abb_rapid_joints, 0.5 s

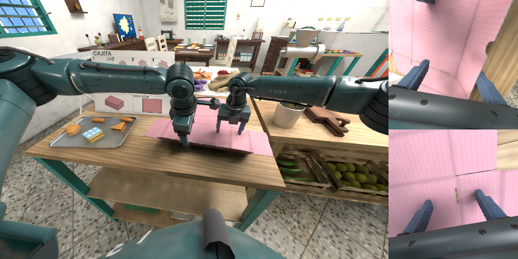R joints 102 20 -106 78 -81 77 -123, 546 -84 834, 10 0 -99, -2 -100 0, 80. L joints 107 30 -98 110 86 -81 -14, 459 74 889, 31 -2 -95, -95 8 -31, 87. Torso joints 253. Base. Camera 110 11 1191, 76 9 -64, 12 -99 0
T_ROB_R: MoveAbsJ [101.8,19.9,-106.2,78.0,-81.4,77.5,-122.6], vmax, fine, tool0;
T_ROB_R: g_MoveTo 79.9;
T_ROB_L: MoveAbsJ [106.7,29.9,-98.4,109.8,86.3,-81.0,-14.3], vmax, fine, tool0;
T_ROB_L: g_MoveTo 86.7;
Set_torso [252.9];
Set_base [0.0,0.0,0.0];

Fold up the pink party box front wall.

T_ROB_R: MoveAbsJ [99.9,19.7,-107.1,77.6,-82.1,76.0,-124.1], vmax, fine, tool0;
T_ROB_R: g_MoveTo 80.0;
T_ROB_L: MoveAbsJ [104.6,26.6,-100.5,99.3,83.5,-76.8,-20.3], vmax, fine, tool0;
T_ROB_L: g_MoveTo 44.8;
Set_torso [250.6];
Set_base [-0.2,-0.1,0.0];
